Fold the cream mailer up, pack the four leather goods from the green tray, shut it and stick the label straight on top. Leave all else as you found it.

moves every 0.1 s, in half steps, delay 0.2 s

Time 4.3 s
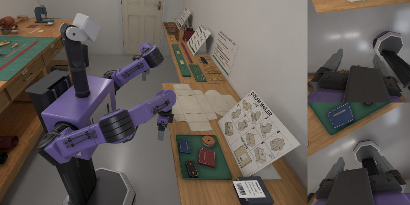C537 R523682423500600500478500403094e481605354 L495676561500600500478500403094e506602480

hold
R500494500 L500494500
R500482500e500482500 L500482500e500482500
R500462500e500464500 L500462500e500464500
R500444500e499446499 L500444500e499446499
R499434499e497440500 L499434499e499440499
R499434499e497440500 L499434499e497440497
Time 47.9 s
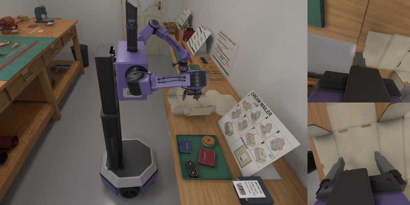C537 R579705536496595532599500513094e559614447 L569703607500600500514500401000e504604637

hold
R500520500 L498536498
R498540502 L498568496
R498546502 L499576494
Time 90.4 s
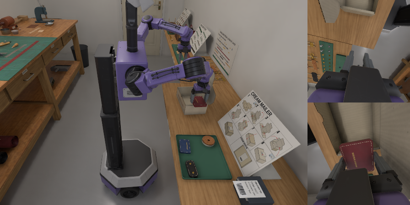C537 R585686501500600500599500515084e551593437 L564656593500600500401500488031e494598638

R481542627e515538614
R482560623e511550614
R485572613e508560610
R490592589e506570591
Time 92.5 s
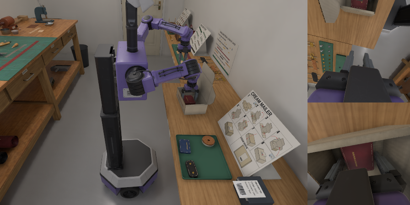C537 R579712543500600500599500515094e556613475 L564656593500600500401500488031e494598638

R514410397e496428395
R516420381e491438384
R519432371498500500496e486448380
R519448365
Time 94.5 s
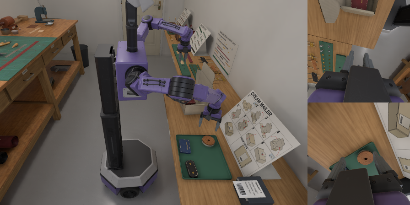C537 R592696448501600501592500462085e535599403 L564656593500600500401500488031e494598638

R501508470498514502500
hold
R500500500500502500500
hold
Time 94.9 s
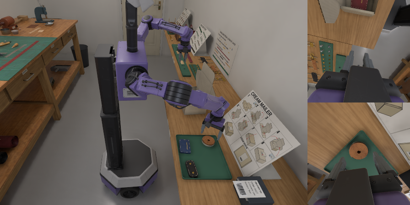C537 R593699438501600500586500448085e531602399 L564656593500600500401500488031e494598638

hold
R500532500
R500564502
R500582502
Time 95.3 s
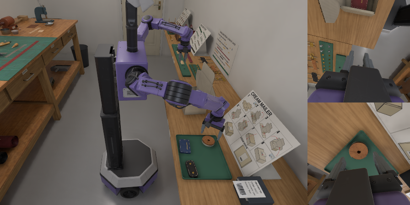C537 R593699438501600500585500448085e531602399 L564656593500600500401500488031e494598638

R500576500
R500550500
hold
hold
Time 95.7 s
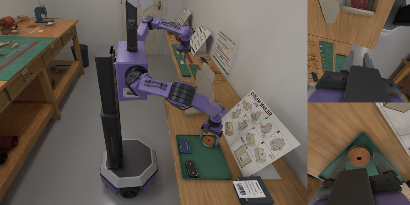C537 R593711438500600500585500448085e536605401 L564656593500600500401500488031e494598638

hold
hold
R500500500500500500478
hold
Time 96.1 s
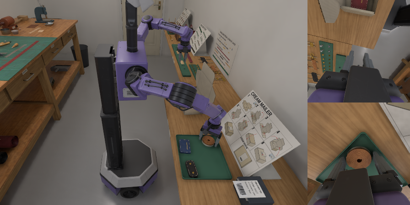C537 R593712438501600500585500448085e537606402 L564656593500600500401500488031e494598638

hold
hold
R500498500
R500484500e493500493
R500464502e485490490
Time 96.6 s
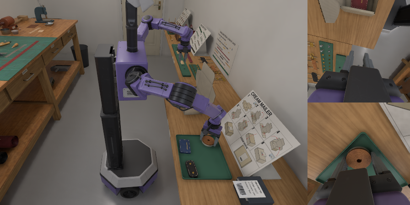C537 R593713438501600500585500448072e537606402 L564656593500600500401500488031e494598638

R499430510e475476487
R496408518e473464491
R496420518e479470494
hold
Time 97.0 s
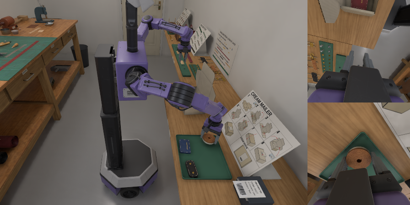C537 R593706439501600501585500448072e535605401 L564656593500600500401500488031e494598638

hold
hold
hold
hold
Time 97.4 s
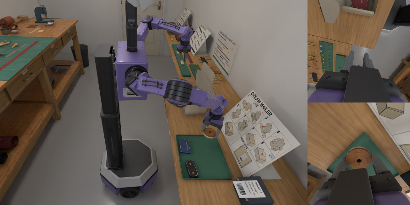C537 R593698441501600500585500448072e532601400 L564656593500600500401500488031e494598638

R496490532500484500500
R493480564500470500500
R490472591500456500500
R488470601500452500500
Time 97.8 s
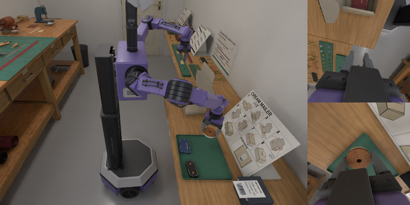C537 R593698443500600501587500451072e532601400 L564656593500600500401500488031e494598638

R488470605500450500500e531484544
R488470603500450500500e531484546
R488470603500450500500e531488546
R488470603500452500500
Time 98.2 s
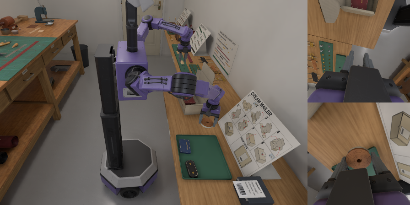C537 R591693456500600500596500472072e537597407 L564656593500600500401500488031e494598638

R487470609502452500500
R485472615500456500500
R484478623502466500500e538490577
R483486631500478500500e540492589
